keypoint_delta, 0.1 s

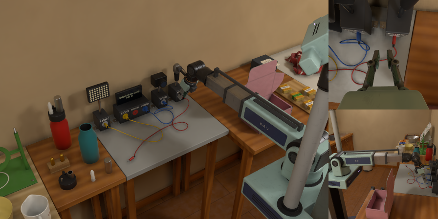R 96 1161 1616, -26 91 31, 77 0 64, 20. Base. Camera 1248, 0 61 79, 100 0 0

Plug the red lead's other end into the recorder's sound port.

R466502440489500470471500486
